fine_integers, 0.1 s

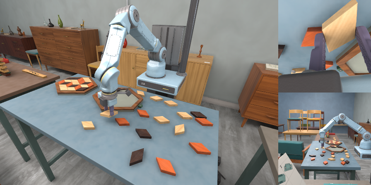R 645 9 68, 0 0 -100, -34 -94 0, 41. Base. Camera 1046 361 469, -78 -40 -49, -47 88 2
64521,933,6801,-30944,5394,-39,4135,0,0,0

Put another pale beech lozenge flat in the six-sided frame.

61615,-2898,6801,-30393,7939,-40,3219,-1,-1,0
